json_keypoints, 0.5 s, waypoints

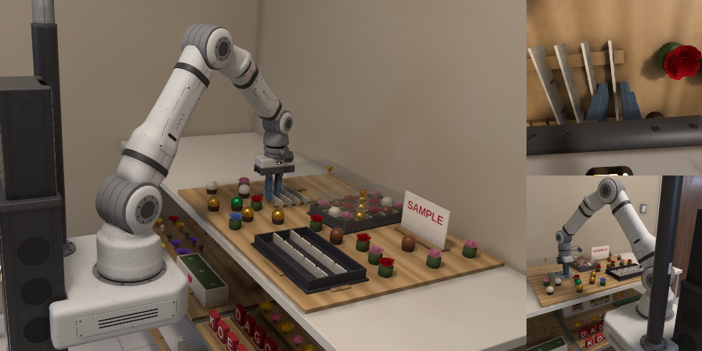R 548 218 815, 0 0 -100, -100 0 0, 16. Base. Camera -265 -1177 1404, 46 83 -31, 88 -47 6
{"arm": {"points": [547.3, 218.5, 934.7, 565.5, 218.4, 814.8, 529.6, 218.5, 814.7]}, "base": [0.0, 0.0, 0.000]}

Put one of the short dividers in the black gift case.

{"arm": {"points": [547.4, 218.6, 934.6, 557.7, 218.5, 814.7, 537.7, 218.5, 814.6]}}
